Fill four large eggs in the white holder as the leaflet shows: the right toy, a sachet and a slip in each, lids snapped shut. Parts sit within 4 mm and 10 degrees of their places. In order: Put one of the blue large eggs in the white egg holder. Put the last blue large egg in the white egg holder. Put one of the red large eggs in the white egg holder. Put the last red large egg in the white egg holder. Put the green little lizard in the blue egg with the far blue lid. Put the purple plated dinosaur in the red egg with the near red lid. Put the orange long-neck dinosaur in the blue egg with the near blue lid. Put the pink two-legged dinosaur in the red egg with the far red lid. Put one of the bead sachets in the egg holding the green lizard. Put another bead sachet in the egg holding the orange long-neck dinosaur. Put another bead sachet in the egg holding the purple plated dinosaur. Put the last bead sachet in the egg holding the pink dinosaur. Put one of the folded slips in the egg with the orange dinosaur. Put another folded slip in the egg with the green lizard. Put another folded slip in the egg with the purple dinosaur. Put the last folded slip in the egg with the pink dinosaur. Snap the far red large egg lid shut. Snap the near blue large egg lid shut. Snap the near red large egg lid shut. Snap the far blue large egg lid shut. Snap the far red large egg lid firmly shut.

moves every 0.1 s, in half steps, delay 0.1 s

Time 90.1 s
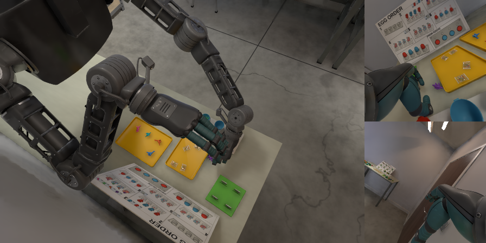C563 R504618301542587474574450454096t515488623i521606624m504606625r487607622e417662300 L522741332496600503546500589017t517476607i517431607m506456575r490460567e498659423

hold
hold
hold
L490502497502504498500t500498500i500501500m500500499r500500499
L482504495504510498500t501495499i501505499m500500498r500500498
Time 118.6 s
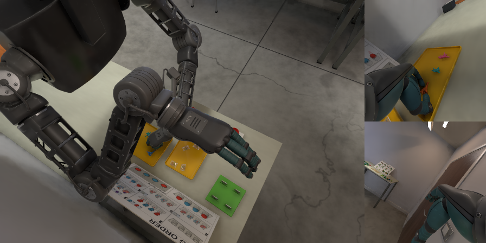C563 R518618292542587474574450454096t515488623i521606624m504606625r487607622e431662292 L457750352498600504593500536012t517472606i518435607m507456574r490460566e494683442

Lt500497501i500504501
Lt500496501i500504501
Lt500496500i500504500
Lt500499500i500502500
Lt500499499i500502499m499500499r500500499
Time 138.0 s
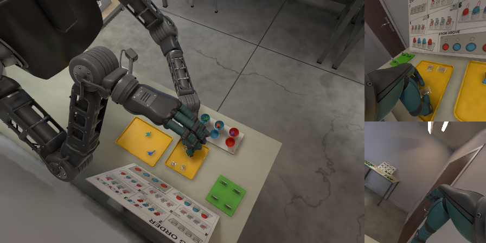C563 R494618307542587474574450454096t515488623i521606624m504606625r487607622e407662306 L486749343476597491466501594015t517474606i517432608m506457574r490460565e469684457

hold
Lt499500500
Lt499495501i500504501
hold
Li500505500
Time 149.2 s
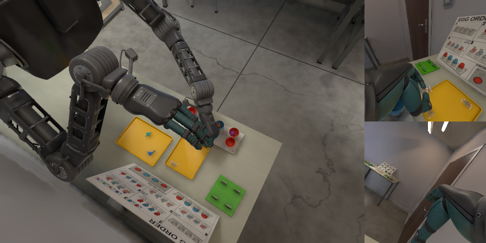C563 R494618307542587474574450454096t515488623i521606624m504606625r487607622e407662306 L505729344460583461431500572005t517469607i518441608m507456568r490459561e471683462

L579490581479492521500
L568498568481492517500
L549512551487494513500
L532524536492496507500
L515526517496498504500
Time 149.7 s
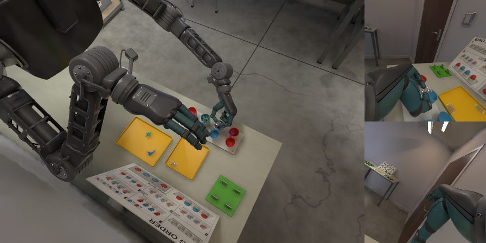C563 R494618307542587474574450454096t515488623i521606624m504606625r487607622e407662306 L523729362451569446426500567006t517469607i518441608m507456568r490459561e473679474

L504524504
L500518498
L500512498r500500501
Li500501500r500500501
L500502500t500501500i500499500r500500499
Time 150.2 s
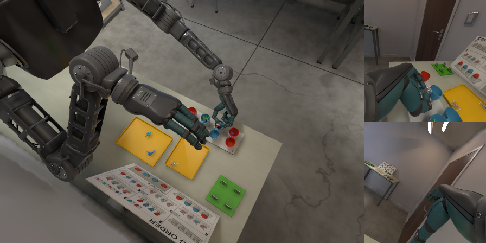C563 R494618307542587474574450454096t515488623i521606624m504606625r487607622e407662306 L524734363451568445425500567006t517469607i518441608m507456568r490459561e472681472

Lt500504501i500497500r500500499
Lt500506501i500495500
L500500500t500507501i499490500m500500502r500501503
Lt500503499m500500504r500501504
Lm500500504r500501504
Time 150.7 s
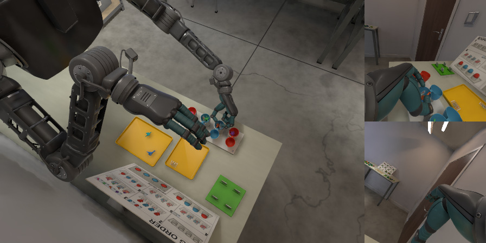C563 R494618307542587474574450454096t515488623i521606624m504606625r487607622e407662306 L524734363451568445425500567014t517475608i518435608m507456569r490459561e472681472

Lm500500503r500500503
Lm500500502
Lr500500501
hold
hold
L500492500
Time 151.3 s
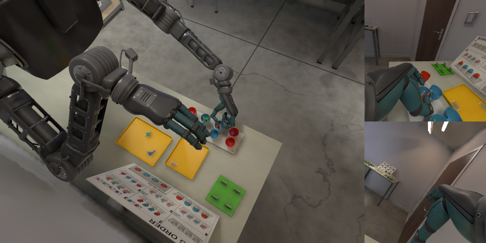C563 R494618307542587474574450454096t515488623i521606624m504606625r487607622e407662306 L524734363451568445425500567018t517476606i517430608m507456574r490460566e472681472

L500480500t500495500i500505500
L496470498506500494500
L489466491515498487500i500505500
L473474482523496479500t500498500i501505500
L458486473532494474500
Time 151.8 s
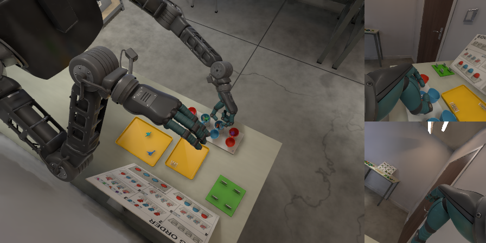C563 R494618307542587474574450454096t515488623i521606624m504606625r487607622e407662306 L523729363454573449425500566011t517471607i517435608m507456574r490460566e473679475

L450498469538492468500t500498500e509496489
L452508467542492465500t500497500e502504468
L456514467546492463500t500500499i500502499m500500499r500500499e492518443
L452518465551490461500t500500499i499500500m499500500r500500501e483524423
L450522463553490461500t500499500i500499500r500500501
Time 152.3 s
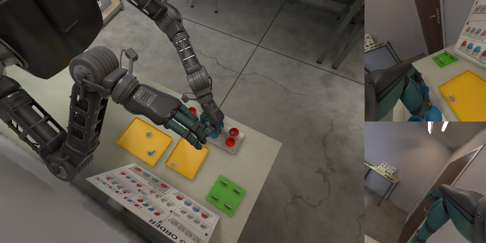C563 R494618307542587474574450454096t515488623i521606624m504606625r487607622e407662306 L511729355485597480421500561006t517469606i518439608m507456574r490460566e474679470

L452524463552490463500i500499500m500500501
L456528467548490467500
L460528471542492473500r500500499
L471526480531496480500
L481524487523498485500
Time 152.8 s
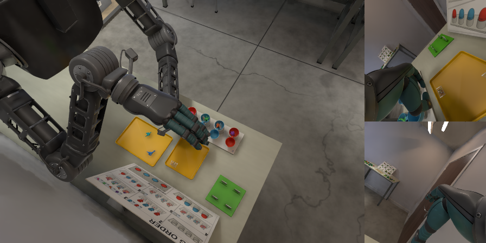C563 R494618307542587474574450454096t515488623i521606624m504606625r487607622e407662306 L500736348514597521416500554005t517468606i518438608m506456574r490460566e468683445

L490518495513498491500
L496508498
hold
hold
L508510501t500497500i500503500
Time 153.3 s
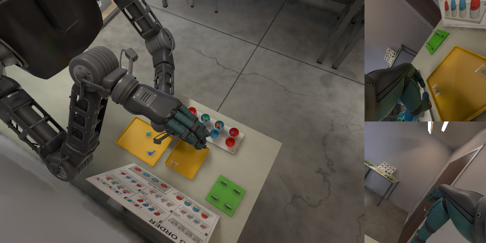C563 R494618307542587474574450454096t515488623i521606624m504606625r487607622e407662306 L499738347519594529415501553005t517467606i518438608m506456574r490460566e466683438

L514520501t500496500i500505500
L514526503t500496500
L510526501500502502500i501505500
L504528500i501505500
L502524500500500500500t500499500i501505500
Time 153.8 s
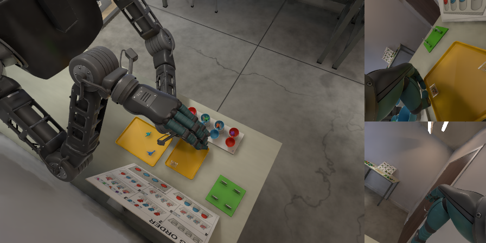C563 R494618307542587474574450454096t515488623i521606624m504606625r487607622e407662306 L502744347518594529416500554000t517463607i519444608m506456574r490460566e466682438

L500518500t500498500i500504500
L500512500t500497500
L500506500t500496500
L496502498t500495500
L493502492t500499499i500502499m500500499
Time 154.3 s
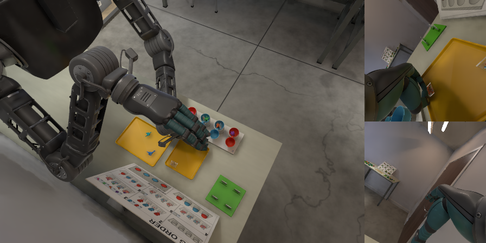C563 R494618307542587474574450454096t515488623i521606624m504606625r487607622e407662306 L502747347519594529416500554000t517460607i519449608m506456574r490460566e465683437

L489502485t500499499m500500498r500500498
L485502477m500500497
L484500475t501498499r500500498
L485500477m500500498r500500498
L489500481
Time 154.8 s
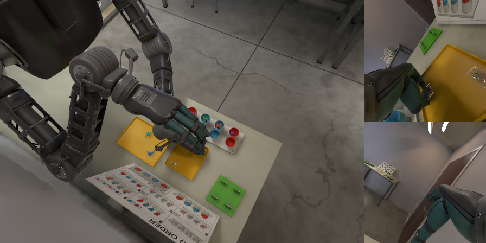C563 R494618307542587474574450454096t515488623i521606624m504606625r487607622e407662306 L499747343518594529416500554000t517461607i519449608m507456572r490460564e463682432

L495500490
hold
hold
hold
hold
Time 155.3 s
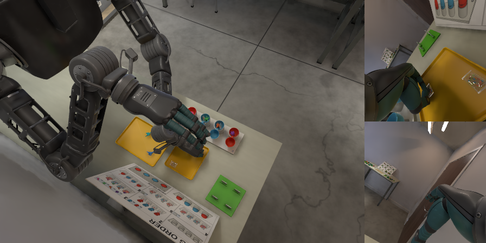C563 R494618307542587474574450454096t515488623i521606624m504606625r487607622e407662306 L497747340519594529416500554000t518461607i519449608m507456571r490460562e462682430

hold
hold
hold
hold
hold
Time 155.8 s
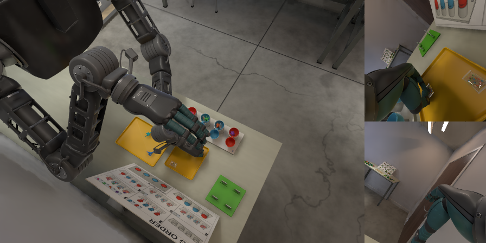C563 R494618307542587474574450454096t515488623i521606624m504606625r487607622e407662306 L497747340519594529416500554000t518461607i519449608m507456571r490460562e462682430

hold
hold
hold
hold
hold
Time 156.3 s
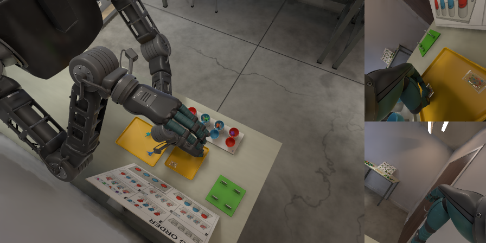C563 R494618307542587474574450454096t515488623i521606624m504606625r487607622e407662306 L497747340519594529416500554000t518461607i519449608m507456571r490460562e462682430

L500492500
L500484500500502500500e512498507
L500484500496510504500e519500521
L502488502494520508500
L502490504489530511500
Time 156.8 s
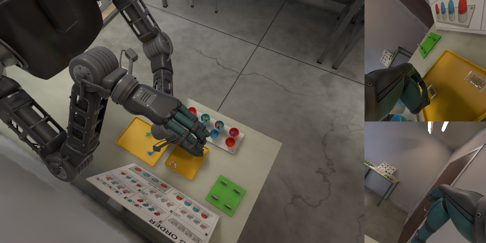C563 R494618307542587474574450454096t515488623i521606624m504606625r487607622e407662306 L497745340518595526418500558000t518461607i519449608m507456571r490460562e464682432

L502490504487540513500
L504490504487548519500t500503500i500497500m500500501r500500501
L508488503486552523500t499509500i498488500m500500502r500500502
L510488501486554525500t499512498i498482500r500500503e551472547
L510492501488556525500t499513500i498485500m500500502r500500503
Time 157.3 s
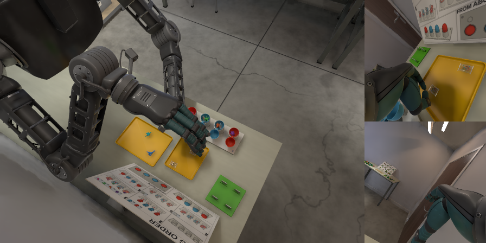C563 R494618307542587474574450454096t515488623i521606624m504606625r487607622e407662306 L498743341511599511444497583000t517464607i519445608m507456571r490460563e472681446

L512494501492554528500t500508501m500500502
L514494501496554528500t500504501
L514492499498554528500
L516494497500552528500
L512494495502548526500
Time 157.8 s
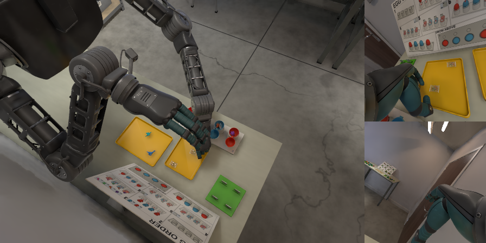C563 R494618307542587474574450454096t515488623i521606624m504606625r487607622e407662306 L500741341490599506496494600018t517476607i517430608m507456574r490460566e484671448

L508494495503540522500
L506496496503530516500
L504498498501520510500
L500500500502510504500
hold
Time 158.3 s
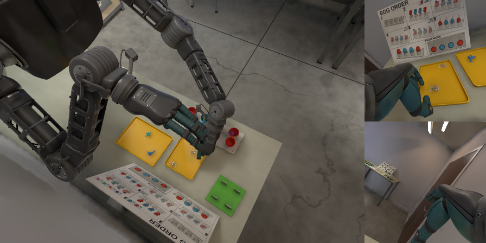C563 R494618307542587474574450454096t515488623i521606624m504606625r487607622e407662306 L502740341477596513526493596018t517476607i517430608m507456574r490460566e485666434

hold
L500500500500500500500
hold
L498500498t500499500i500501500
L488504495498504500500t500497499i500503499m500500499r500500499
L478510493494506502500t500499500i500501500m499500500r500500499
L475516490492506503500r500500501
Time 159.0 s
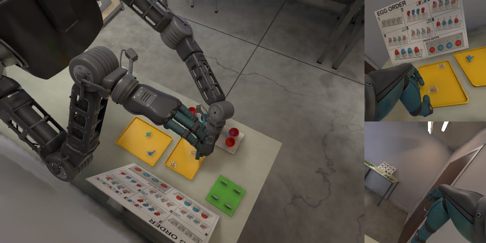C563 R494618307542587474574450454096t515488623i521606624m504606625r487607622e407662306 L500741340477597513528494596016t517474606i517432607m507456574r490460566e485666433

L477518490492506503500m500500501r500500501
L480522493494506502500
L486528495496504500500
L490528497
L494522498
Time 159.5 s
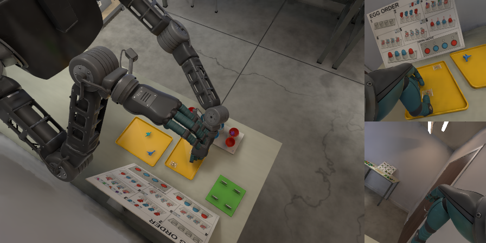C563 R494618307542587474574450454096t515488623i521606624m504606625r487607622e407662306 L495747338476597509532499595016t517475607i517431608m506456574r490460566e481669431

L500516500
L500512500
hold
hold
Lt501495500i501505500
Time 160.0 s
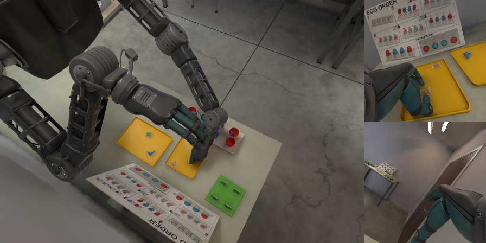C563 R494618307542587474574450454096t515488623i521606624m504606625r487607622e407662306 L495750338476597509532499595016t517475606i517431608m506456574r490460566e479669429

hold
Li501505500
Lt500498500i500505500
Li500505500
Lt500498500i501505500
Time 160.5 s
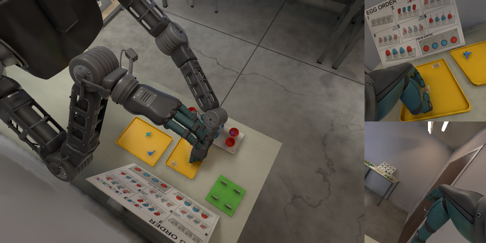C563 R494618307542587474574450454096t515488623i521606624m504606625r487607622e407662306 L495750338476597509532499595008t518470606i518438608m506456574r490460566e479669429

Lt500501500i500501500
Lt500499499i500502499m500500498r500500498
Lt500498499i500502498m500500497r500500497
Lt500497499i500503499m500500497r500500497
Lm500500497r500500497
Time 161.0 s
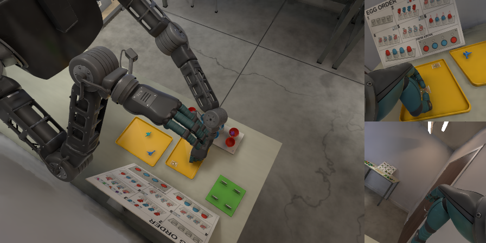C563 R494618307542587474574450454096t515488623i521606624m504606625r487607622e407662306 L495750338476597509532499595006t518469606i518440607m506456572r490460564e479669429

Lt500498499m500500497r500500497
Lm500500497r500500497
Lm500500497r500499498
L500498500
L500494500t500499499
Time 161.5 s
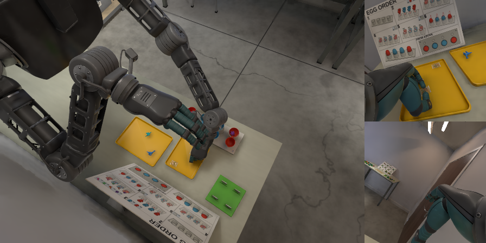C563 R494618307542587474574450454096t515488623i521606624m504606625r487607622e407662306 L495750338476597509532499595005t518468606i518440608m507456568r490459560e479669429

L500490500t499500500i500502499m500500501
L502484500r500500501
L504472500502494502500
L508462503502488506500t500500499m500500501
L521454509501478512500t500498499r500500501
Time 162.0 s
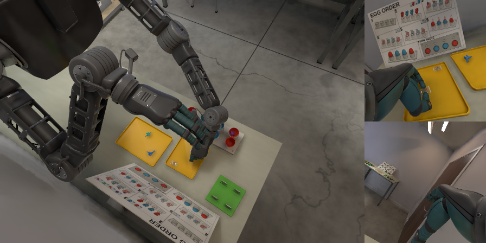C563 R494618307542587474574450454096t515488623i521606624m504606625r487607622e407662306 L495745338475596509530499595005t517469606i518441608m507456568r490459561e481669431

L537450514503468516500e526490540
L553450519503460520500
L565454522501454522500
L568464526500450526500
L568470528498450526500
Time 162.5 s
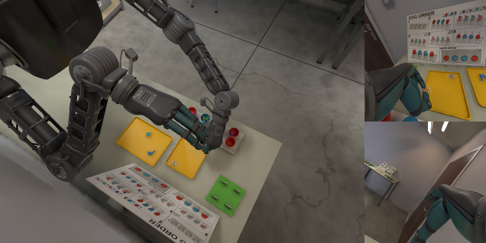C563 R494618307542587474574450454096t515488623i521606624m504606625r487607622e407662306 L507733342458591498496500600005t517468606i518440608m507456569r490459561e486668442

L568476528494450526500
L568480530492448524500
L570482531490448523500
L572486533489450521500
L572494531487454519500
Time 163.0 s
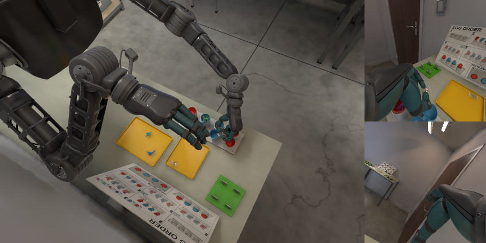C563 R494618307542587474574450454096t515488623i521606624m504606625r487607622e407662306 L525726349445578470451499587005t517468606i518440608m507456569r490459561e487669453

L566504530487458515500
L549522521489466511500
L531534514492476507500
L514536505496488504500
L504528500498496502500
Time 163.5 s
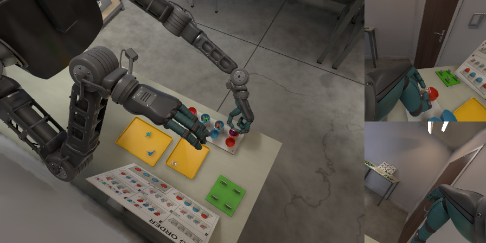C563 R494618307542587474574450454096t515488623i521606624m504606625r487607622e407662306 L538730354450568446427500568005t517468606i518440608m507456569r490459561e484672457

L502518500
L500510500t501499499i500502500
L500504500t500500499i500501500
L500502500t500501500i500499500
Lt500504501i500497499
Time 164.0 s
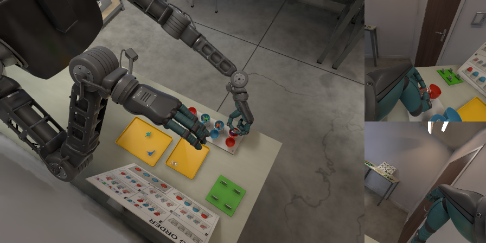C563 R494618307542587474574450454096t515488623i521606624m504606625r487607622e407662306 L539734354450567446426499568005t518468606i518440608m507456569r490459561e483673454

Lt499505501i499495500
Lt499507501i499491500m500500502r500501502
Lt499505500i499493500m500500504r500501503
Lt500502499m500500504r500501503
Lm500500503r500500502
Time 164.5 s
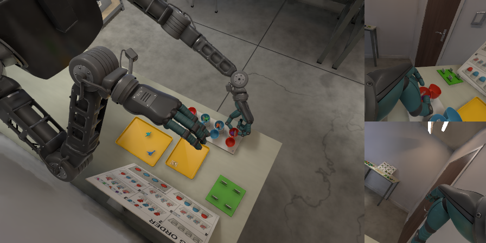C563 R494618307542587474574450454096t515488623i521606624m504606625r487607622e407662306 L539734354450567446426499568017t517476607i517431608m507456572r490460564e483673454

Lr500500502
hold
Lm500500501
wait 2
L500490500
L498480500e509494521
L492468501502498498500t500498500i500502500m500500498r500500499e510492535
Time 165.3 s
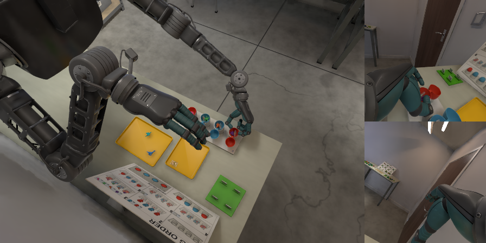C563 R494618307542587474574450454096t515488623i521606624m504606625r487607622e407662306 L539733354450567446426500568017t517476606i517430608m507456574r490460566e483673455

L480462503504498498500t500499500i500501500m499500500r500499500e505494548
L448466505506498496500t500498500i500502500m500500499r500500499
L417478509508498497500t500501500i500501500m500500501r500500501
L391490511510496495500t500499500i500502500m500500499r500500499
L381500510512496495500m500500498r500500498
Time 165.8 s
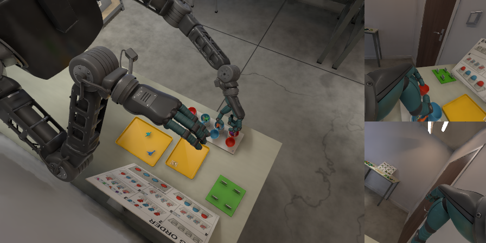C563 R494618307542587474574450454096t515488623i521606624m504606625r487607622e407662306 L529725355453571448425499566015t517474606i517432608m506457573r490460566e484671470

L373506508514496495500i500500501m500500501r500500501
L373510508516496493500i500499500r500500501e452528535
L375514510517496491500
L379516510519494491500
L381518508519494491500
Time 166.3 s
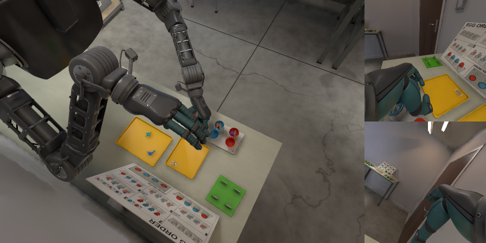C563 R494618307542587474574450454096t515488623i521606624m504606625r487607622e407662306 L493727359461581457422495562014t517473606i517432608m506457574r490460566e473676483

L381518508519496491500
L379520508519496491500
L379522510520496493500
L377522510520496493500
L377520508518496493500e435528482
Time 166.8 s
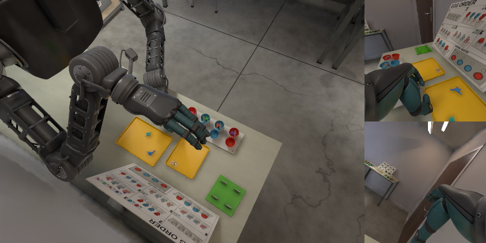C563 R494618307542587474574450454096t515488623i521606624m504606625r487607622e407662306 L461732361469590470418490557014t517473606i517432608m506457574r490459566e455686483

L377522508516498493500
L383522511514498495500
L393520509512498497500
L409516508510498497500
L433512506508498497500
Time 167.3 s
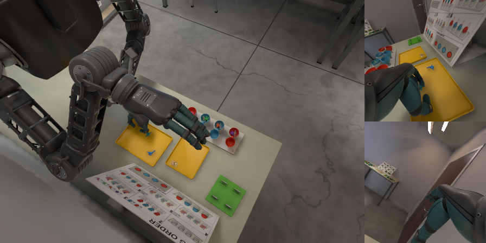C563 R494618307542587474574450454096t515488623i521606624m504606625r487607622e407662306 L431737364474595481416487553014t517473606i517432608m506457574r490459566e437692478

L456508503e479504491
L478504503
L494502502
hold
hold
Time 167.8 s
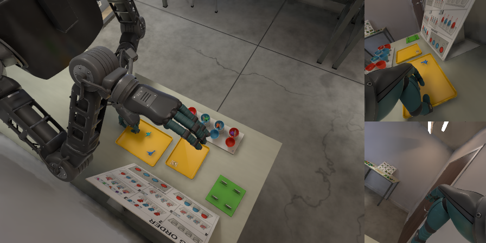C563 R494618307542587474574450454096t515488623i521606624m504606625r487607622e407662306 L423738365475595483416487552014t517473606i517432608m506457574r490459566e431693477

B501501500
B507501500
B518500500
B532499500
B544500499
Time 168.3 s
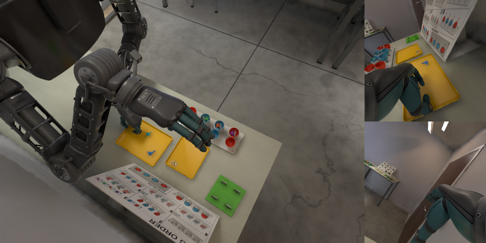C563 R498618305542587474574450454096t515488623i521606624m504606625r487607622e410662305 L426739363475595484416487552014t517473606i517432608m506457574r490459566e434693475

L506498496 B553501499
B560501499
B564500500
B564500500
B561501499
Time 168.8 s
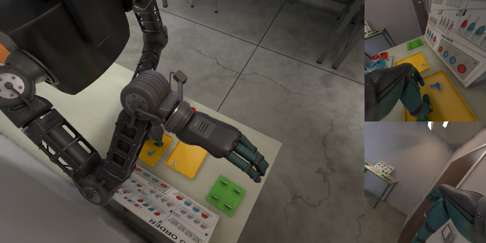C563 R524618288542587474574450454096t515488623i521606624m504606625r487607622e434662289 L452738346475595483416487552014t517473606i517432608m506457574r490459566e458693460

B555501499
B547500499
B537500500
B525500500
L498502504502500500500 B511500500
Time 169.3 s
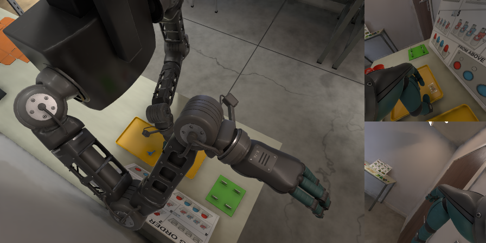C563 R546618274542587474574450454096t515488623i521606624m504606625r487607622e457662275 L475738332475595484416487552014t517473606i517432608m506457574r490459566e482693445

hold
hold
L498500502
hold
hold
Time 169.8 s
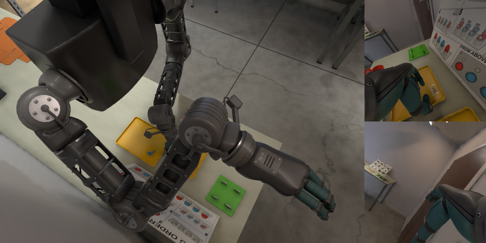C563 R547618274542587474574450454096t515488623i521606624m504606625r487607622e460662273 L475739332475596484416487552014t517473606i517432608m506457574r490459566e484693443

hold
hold
hold
Lt500495500i500505500
hold
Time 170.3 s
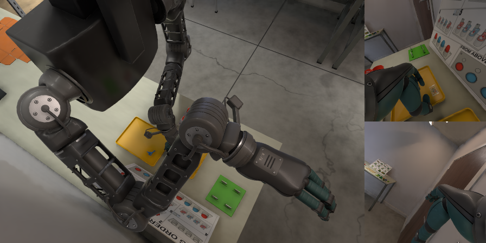C563 R547618274542587474574450454096t515488623i521606624m504606625r487607622e460662273 L475739332475596484416487552014t517473606i517432608m506457574r490459566e484693443

Li501505500
Li501505500
Li501505500
Lt500499500i500505500
Lt500497500i500505500
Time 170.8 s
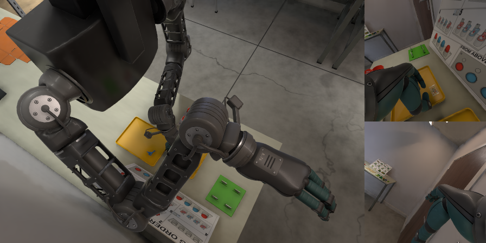C563 R547618274542587474574450454096t515488623i521606624m504606625r487607622e460662273 L475739332475596484416487552005t517468606i518440608m506457574r490459566e484693443

Lt500496500i500505500
Li501505500
Lt501497500i501505500
Lt500497500
Lt500497500
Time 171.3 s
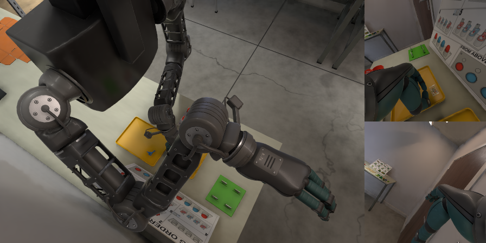C563 R547618274542587474574450454096t515488623i521606624m504606625r487607622e460662273 L475739332475596484416487552000t517464607i519448608m506457574r490459566e484693443

L498502494502500496500t500496500
L497504482509502487500t500496500
L494506472514502477500t500498499i500501499
L492510467516502471500t500498498i500503498m500500498r500500499
L492514471516502473500m500500497r500500497
